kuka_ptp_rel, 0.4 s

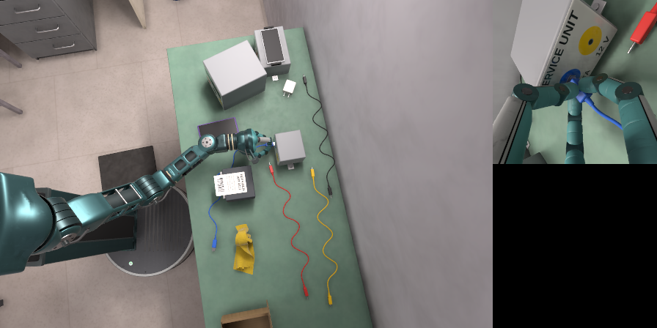R joints -39 25 67 91 34 90, 642 292 50, 78 8 -63, -63 -3 -78, 5, tips 0 -4 146, 12 7 150, -12 7 150. Torso joints 627. Base. Camera 549 -22 1253, 0 19 -98, 100 -3 0

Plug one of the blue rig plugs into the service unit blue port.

PTP_REL {A1 -0.33, A2 -0.88, A3 1.80, A4 1.25, A5 0.38, A6 -1.73}
GRIP(9.6)
SET_thumb({thumb_x 0.0, thumb_y -7.2, thumb_z 2.4})
SET_index({index_x 33.2, index_y 13.7, index_z 22.7})
SET_middle({middle_x -34.5, middle_y 14.9, middle_z 24.0})
